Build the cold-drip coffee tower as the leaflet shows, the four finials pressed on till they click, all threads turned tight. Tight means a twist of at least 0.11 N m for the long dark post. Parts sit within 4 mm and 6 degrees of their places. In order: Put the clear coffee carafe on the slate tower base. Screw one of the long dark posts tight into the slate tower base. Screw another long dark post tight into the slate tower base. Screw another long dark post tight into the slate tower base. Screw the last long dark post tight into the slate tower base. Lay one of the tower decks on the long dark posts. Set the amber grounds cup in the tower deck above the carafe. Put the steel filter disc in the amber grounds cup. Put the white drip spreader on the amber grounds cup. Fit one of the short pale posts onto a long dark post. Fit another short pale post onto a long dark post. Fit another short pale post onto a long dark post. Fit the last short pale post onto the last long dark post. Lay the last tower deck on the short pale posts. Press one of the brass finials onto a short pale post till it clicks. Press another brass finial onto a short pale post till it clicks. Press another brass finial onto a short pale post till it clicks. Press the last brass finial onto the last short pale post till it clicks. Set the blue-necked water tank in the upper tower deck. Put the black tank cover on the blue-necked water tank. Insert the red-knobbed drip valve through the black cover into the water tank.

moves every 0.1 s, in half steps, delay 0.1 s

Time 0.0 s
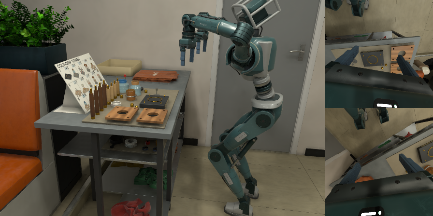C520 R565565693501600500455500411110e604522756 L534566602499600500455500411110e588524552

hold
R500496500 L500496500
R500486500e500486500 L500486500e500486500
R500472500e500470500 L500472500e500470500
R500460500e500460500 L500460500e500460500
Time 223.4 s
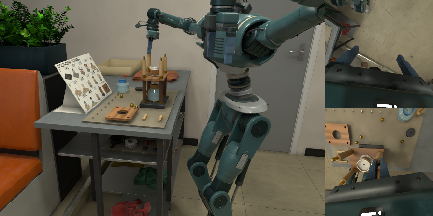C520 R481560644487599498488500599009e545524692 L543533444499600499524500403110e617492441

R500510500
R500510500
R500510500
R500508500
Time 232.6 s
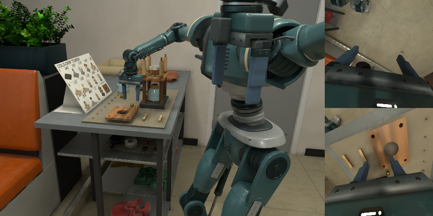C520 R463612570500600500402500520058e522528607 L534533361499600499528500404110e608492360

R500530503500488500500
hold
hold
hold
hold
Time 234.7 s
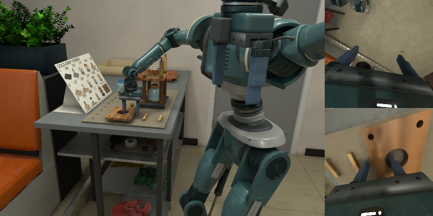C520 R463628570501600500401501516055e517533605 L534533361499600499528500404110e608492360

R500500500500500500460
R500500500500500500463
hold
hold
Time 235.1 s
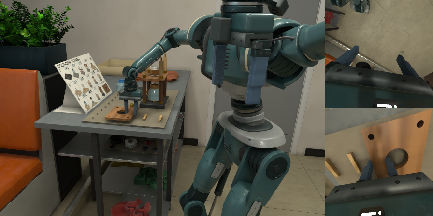C520 R463628570501600500401501516035e517533605 L534533361499600499528500404110e608492360

hold
R500484500
R500462500
R500434500
R499410498
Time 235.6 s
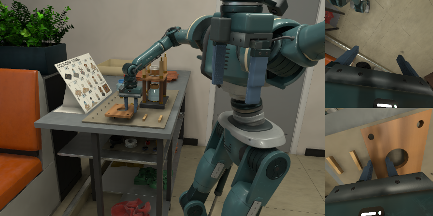C520 R463623570501600500401501516035e518532605 L534533361499600499528500404110e608492360

R500390500
R502378499
R502376499
R500374500
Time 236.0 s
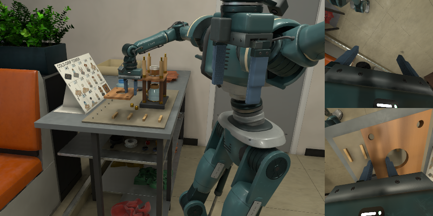C520 R463597570500600500401500516035e525525608 L534533361499600499528500404110e608492360

R500376500e507498502
R499374498e496504501
R498374501e483504498
R502378506
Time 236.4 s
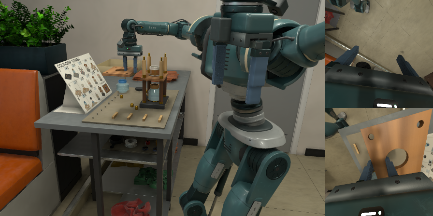C520 R463569570500600500401500515035e528524609 L534533361499600499528500404110e608492360

R519394526
R537418549
R557458575
R568492594
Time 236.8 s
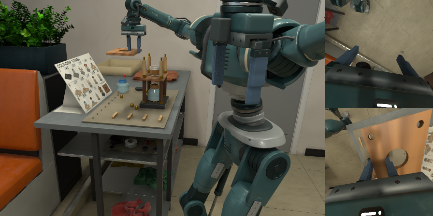C520 R468548578500600500401500515035e529523609 L534533361499600499528500404110e608492360

R576510601e626458505
R577516602e630432490
R576512601e613442480
R573512600
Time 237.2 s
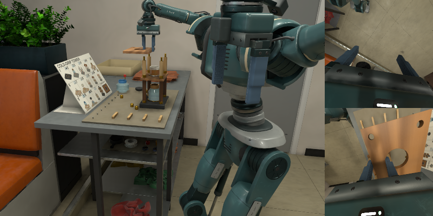C520 R487551604501600500401501515035e561512609 L534533361499600499528500404110e608492360

R570516595
R564518585
R547522562502498499500
R528522537
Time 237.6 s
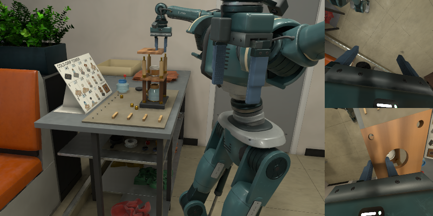C520 R500554621500600499401500515035e572511606 L534533361499600499528500404110e608492360

R512514516
R504504505
hold
hold
hold
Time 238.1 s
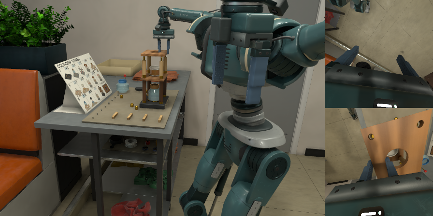C520 R502557624501600500401501514035e575512605 L534533361499600499528500404110e608492360

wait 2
R498500501
R497502502500502503500
R497506502
R498508501
R500510500
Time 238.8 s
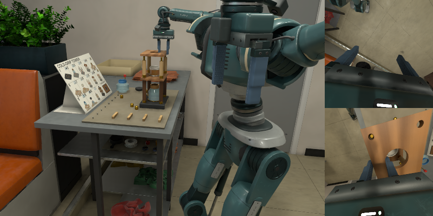C520 R502558624500600500401500515035e575512605 L534533361499600499528500404110e608492360

R499510498
R500510500
R500510500
R500508500
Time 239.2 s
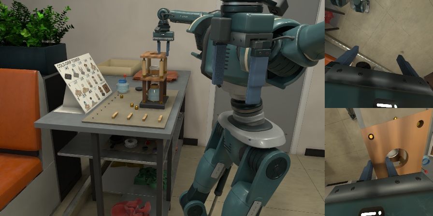C520 R502560624500600500401500515035e575512605 L534533361499600499528500404110e608492360

R500508500
R500510500
R500510500
R500510500
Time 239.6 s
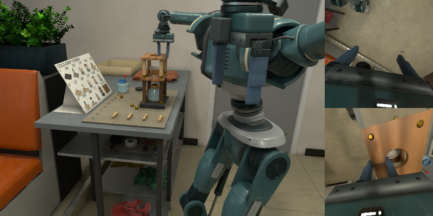C520 R502563624500600500401500515035e575513605 L534533361499600499528500404110e608492360

R500510500
R500500500
hold
R500500500
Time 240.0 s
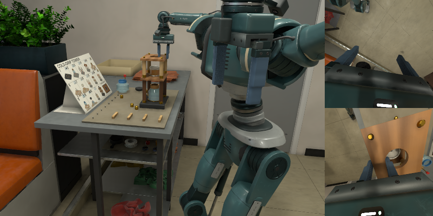C520 R502564624500600500401500515035e575513605 L534533361499600499528500404110e608492360

hold
hold
hold
R500500500500500500515
hold
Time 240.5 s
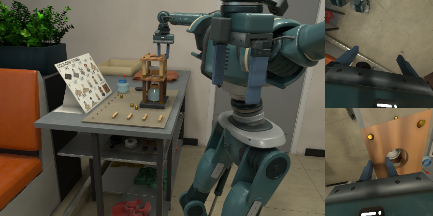C520 R502564624500600500401500515035e575513605 L534533361499600499528500404110e608492360

hold
hold
hold
hold
R500478500
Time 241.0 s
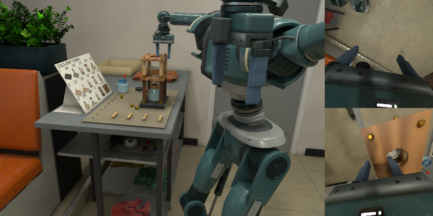C520 R502564624500600500401500515050e575513605 L534533361499600499528500404110e608492360

R500456500
R500454500
R500462500
R500478500
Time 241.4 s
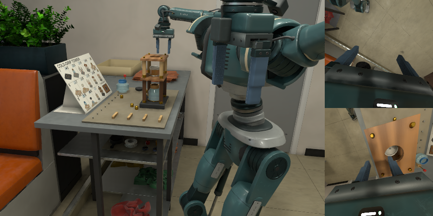C520 R502555624500600500401500515050e575511605 L534533361499600499528500404110e608492360

hold
hold
B500500499
R500500500 B499498490
B497496474
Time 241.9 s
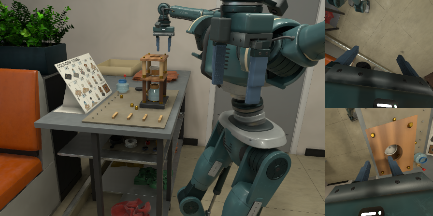C520 R502554625500600500401500516050e574510605 L533533361499600499527500404110e608492360

B495494456
B494492445
B494491440
B494491441
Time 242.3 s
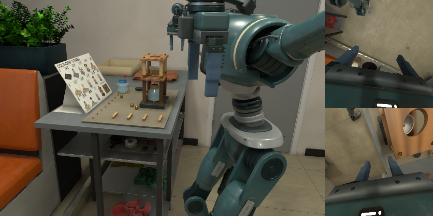C520 R524554637500600500404500529050e590510607 L518533371499600500513500401110e594492360

B495493449
B496495463
B498497481
hold
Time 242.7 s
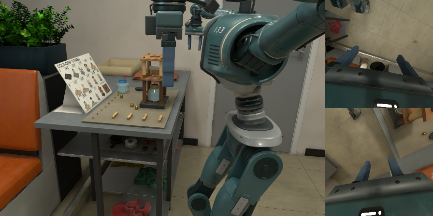C520 R548554646500600500410500543050e612510606 L505533384499600500499500400110e575492363

hold
hold
hold
hold
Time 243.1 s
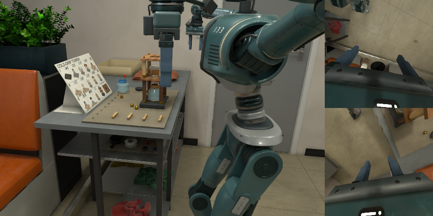C520 R548554646500600500409500543050e612510606 L505533384499600500499500400110e576492363

hold
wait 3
B500500505
B501501518
B502502535
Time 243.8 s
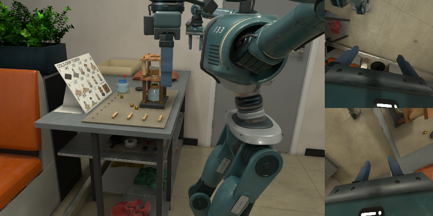C520 R547554646500600500409500542050e611510607 L505533384499600500500500400110e576492363

B503502549
B503502558
B503503561
B502503557
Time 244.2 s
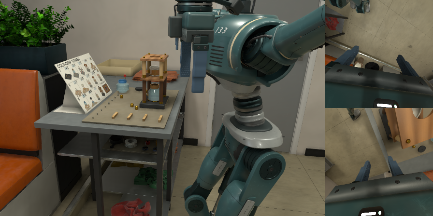C520 R521554638500600500404500527050e587510609 L522533372499600500516500401110e598492363

B502502546
B501501530
B501500512
hold
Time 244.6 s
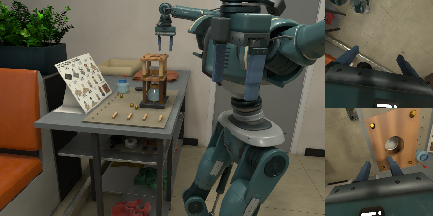C520 R502554629500600500401500515050e575510609 L536533365499600500528500404110e610492365

hold
hold
hold
hold
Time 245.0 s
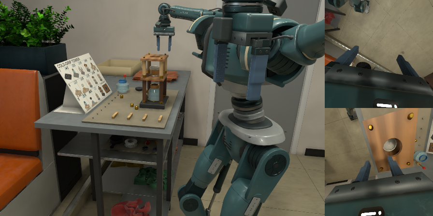C520 R502554629500600500401500515050e575510609 L536533365499600499528500404110e610492365

R504482489502500499500
R511470474503502498486
R526488445506504498500
R539514418508506497500
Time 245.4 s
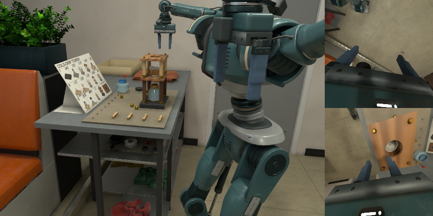C520 R504550625501600502401501516041e576509609 L536533365499600499528500404110e610492365

R544534402509508496500
R542546396511510494500e542502479
R528554397514510495500e514500492
R503558408515510494500e472490513
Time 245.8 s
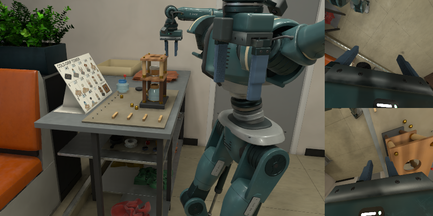C520 R514559601505599513403502523036e586508603 L536533365499600499528500404110e610492365

R462562433517512492500
R424560462518512494500
R398552491515510496500
R388542511513508498500
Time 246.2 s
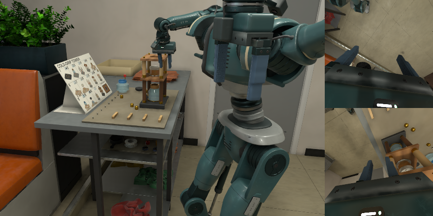C520 R503571591511597524405503531036e568506610 L536533365499600499528500404110e610492365

R386536521513508498500
R384536525513508498500
R386544528512506499500
R399556528512506499500
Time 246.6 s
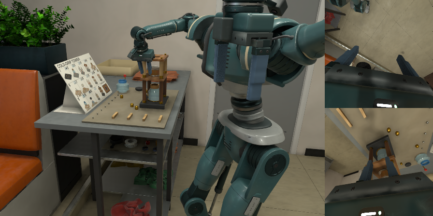C520 R477580595515594532407502537036e537516614 L536533365499600499528500404110e610492365

R429580526510504500500
R462604523508502501500
R488614521
R503612518
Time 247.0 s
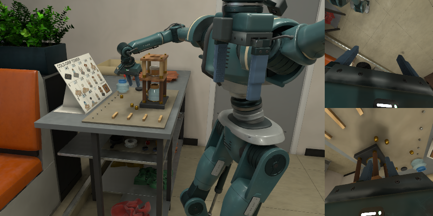C520 R464604600517591537409501540036e520530611 L536533365499600499528500404110e610492365

R508592514
R506566508
R504536505
hold
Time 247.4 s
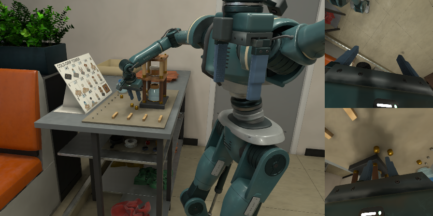C520 R466619602517591537408501540036e518534609 L536533365499600499528500404110e610492365

hold
hold
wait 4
Re496494501
R500502500
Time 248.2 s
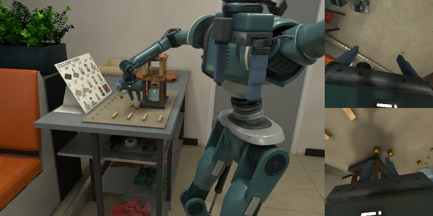C520 R466619602516591537408500540036e518534609 L536533365499600499528500404110e610492365

hold
R502502499499500498500e496492501
R502500499e493490500
Re496492501
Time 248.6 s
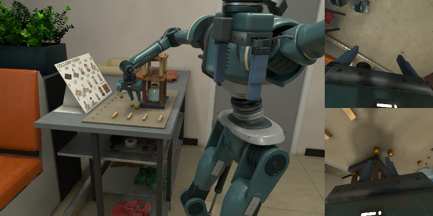C520 R466619602517591537408501540036e517533609 L536533365499600499528500404110e610492365

R502502499
Re496492501
hold
R499500498e496492501
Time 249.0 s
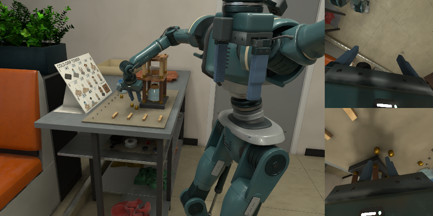C520 R466619602517591537408501540036e516531609 L536533365499600499528500404110e610492365

R502502499e493490498 Le498500501
Re493488500
R500500500
R502502499e493490498 Le501500502
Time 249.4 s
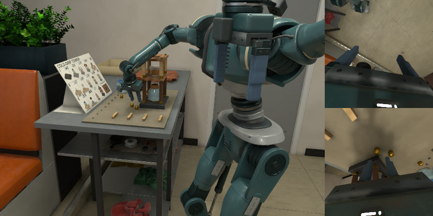C520 R466619602516591538408500540036e515529609 L536533365499600499528500404110e610492365

R502502499497500500500e493490498
Re497494500
hold
hold
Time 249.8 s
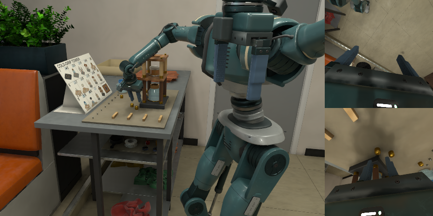C520 R466619602517592537408501540036e514527608 L536533365499600499528500404110e610492365

hold
R500490500503508498500
R501480502509518496500
R501482502514528492500e474502485
R501492502518534491500e466510481 Le500504500
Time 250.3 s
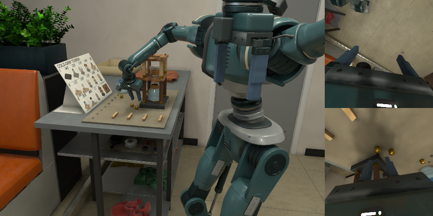C520 R466617602521590538411501546036e513527608 L536533365499600499528500404110e610492365

R503508500514526492500e467514480
R504520502509516496500
R501514502
R500504500500502500500
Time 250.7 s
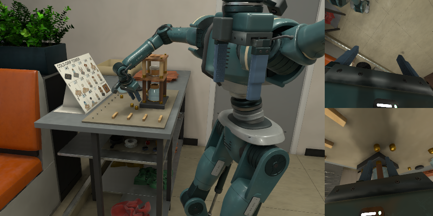C520 R466618602533585542422500562036e506529604 L536533365499600499528500404110e610492365

hold
hold
hold
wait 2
R500530500e492514493
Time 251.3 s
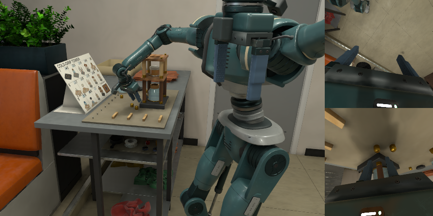C520 R466619602533585542422500563036e506529603 L536533365499600499528500404110e610492365

R500556500500498500500e482524486
R500554500
R498536501
R500518500
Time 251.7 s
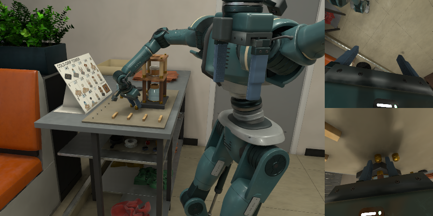C520 R466629602533584542422500562036e503533601 L535533365499600499528500404110e610492365

hold
hold
R500500500498500501464
hold
R500500500500500500500
